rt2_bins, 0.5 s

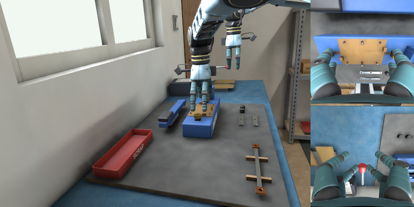R 483 -162 164, 0 0 -100, -24 97 0, 57, tips 19 -37 131, 19 37 131, -19 16 131, -19 -16 131. L 494 175 93, 0 0 -100, 24 -97 0, 112, tips 18 74 126, 19 -72 127, -19 -72 127, -19 74 126. Base. Camera 195 865 336, 56 -77 -30, -82 -56 -10

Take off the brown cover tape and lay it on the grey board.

0 128 128 128 128 128 128 123 128 128 128 128 128 128 128 128 128 128 128 128 128 128 116 128 128 128 0 128 130 128 128 121 126 128 122 126 128 132 126 128 128 128
